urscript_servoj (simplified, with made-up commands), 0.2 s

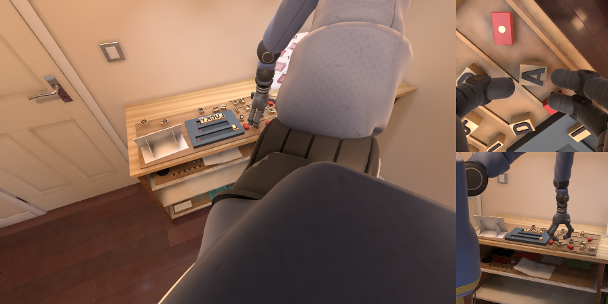R joints -10 125 -51 116 -22 10 15, 344 -788 54, 1 -1 -100, -6 100 -1, 37, tips 0 -31 159, 15 29 160, -15 29 161. Torso joints 738. Base. Head -59 51. Camera 92 -75 707, 33 -53 -78, -86 -52 0
servoj([-0.1819, 2.1897, -0.8879, 2.0286, -0.3755, 0.1686, 0.2654])
rq_move(192)
set_thumb([0.000, -0.031, 0.159])
set_index([0.015, 0.029, 0.160])
set_middle([-0.015, 0.029, 0.161])
set_torso([0.738])
set_base([0.000, 0.000, 0.0000])
set_head([-1.0263, 0.8887])

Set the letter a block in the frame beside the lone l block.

servoj([-0.1953, 2.1797, -0.8825, 2.0261, -0.3713, 0.1596, 0.2751])
set_thumb([0.000, -0.030, 0.159])
set_middle([-0.015, 0.029, 0.160])
set_head([-1.0241, 0.8887])
